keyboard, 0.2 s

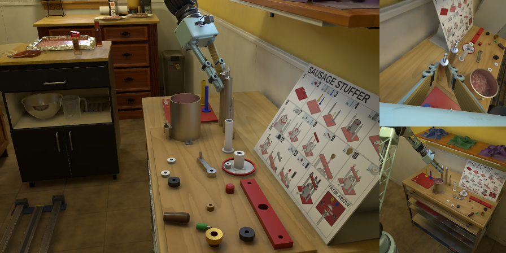R 107 345 1129, 42 74 -52, -77 0 -64, 24. Base. Camera 1378, 0 41 91, 100 1 0

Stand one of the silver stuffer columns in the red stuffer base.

> a2 r19 w2 q1 x24
